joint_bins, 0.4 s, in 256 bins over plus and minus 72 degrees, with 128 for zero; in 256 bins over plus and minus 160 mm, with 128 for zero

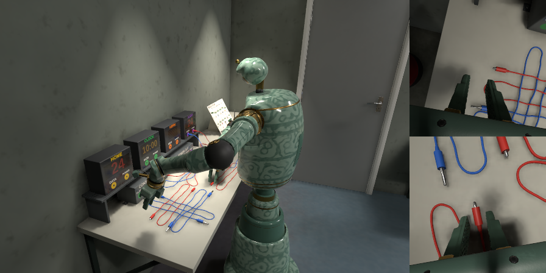R joints 54 19 -94 111 65 -79 33, 296 50 24, 4 38 -93, 99 -12 0, 26. L joints 74 93 -92 108 90 -53 35, 412 509 137, 38 -1 -92, 0 -100 1, 25. Torso joints 352. Base. Camera -158 1192 753, 38 -86 -34, -92 -39 -2

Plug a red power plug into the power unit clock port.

127 128 128 127 127 129 127 61 128 128 128 128 128 128 128 59 128 128 128 128
